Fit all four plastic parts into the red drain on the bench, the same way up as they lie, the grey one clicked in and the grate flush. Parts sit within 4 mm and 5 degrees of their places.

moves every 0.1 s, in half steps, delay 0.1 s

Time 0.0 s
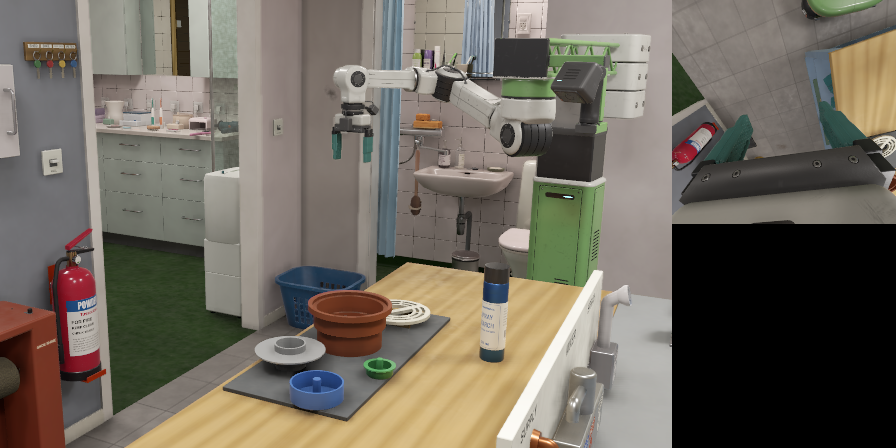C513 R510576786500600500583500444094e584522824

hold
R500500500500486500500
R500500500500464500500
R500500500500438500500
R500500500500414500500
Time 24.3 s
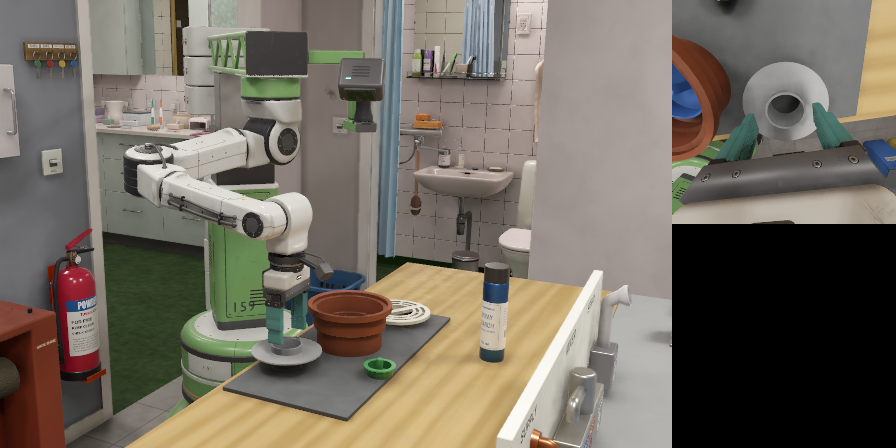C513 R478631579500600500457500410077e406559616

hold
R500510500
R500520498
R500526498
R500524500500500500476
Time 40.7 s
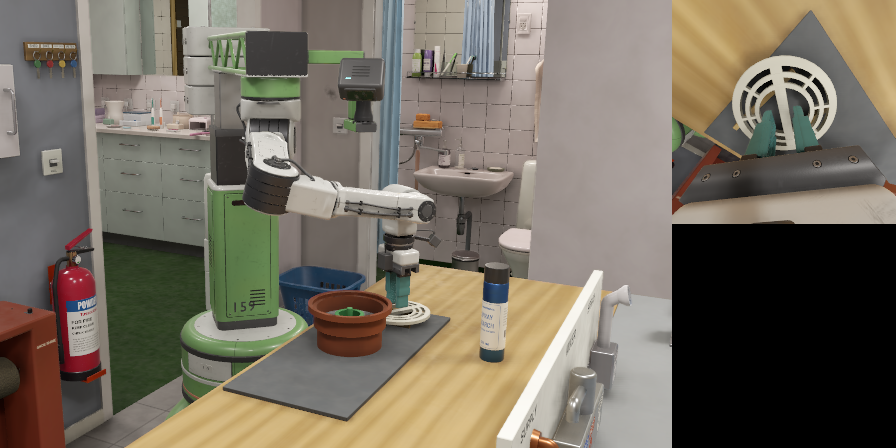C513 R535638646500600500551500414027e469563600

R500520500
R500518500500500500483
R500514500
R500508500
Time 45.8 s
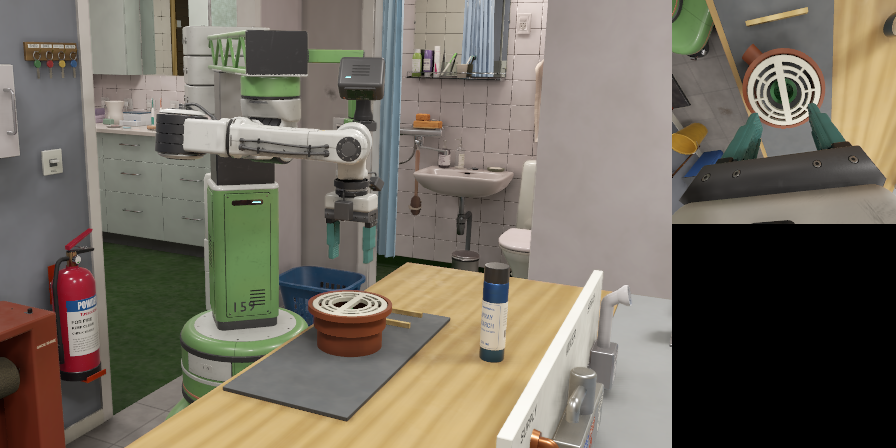C513 R508600607500600500590500457070e426539606

hold
hold
hold
hold
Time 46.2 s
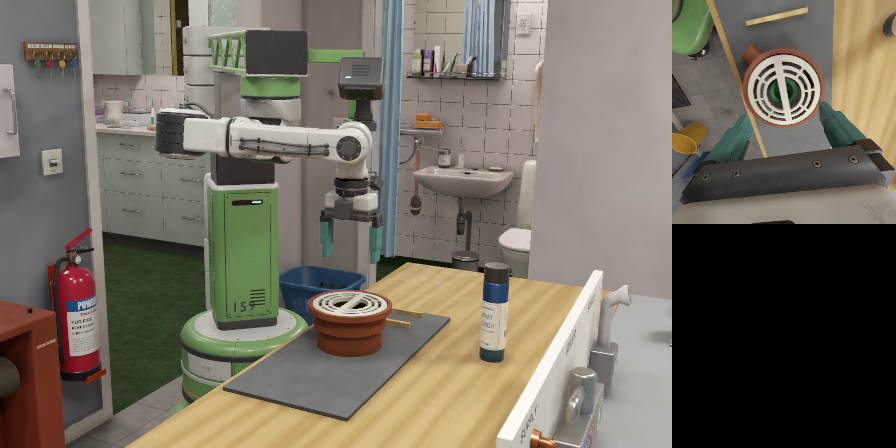C513 R508600607500600500590500457094e426538606

hold
hold
hold
hold
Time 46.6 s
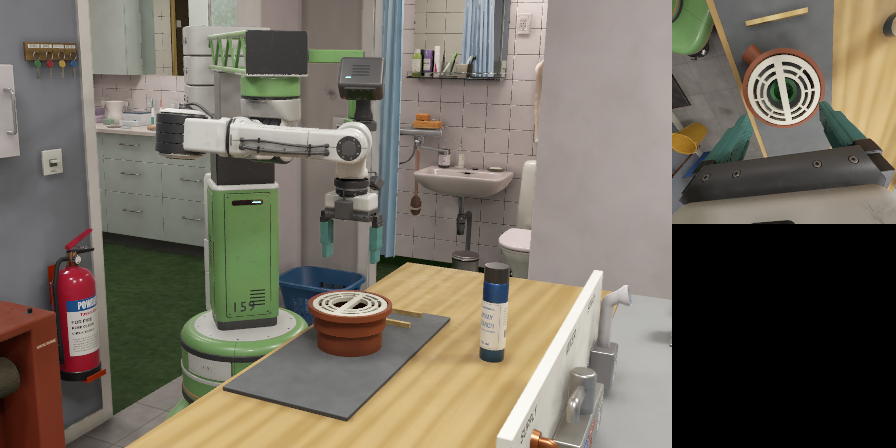C513 R508601607500600500590500457094e426539606

hold
hold
hold
hold
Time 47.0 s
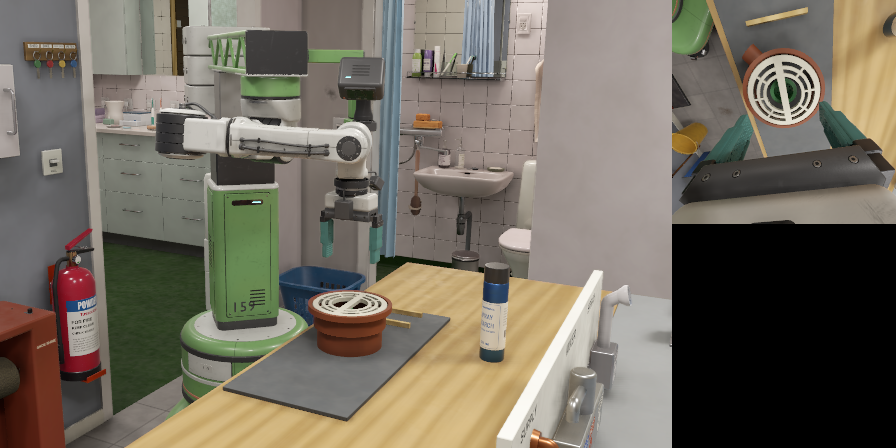C513 R508601607500600500590500457094e426539606

done
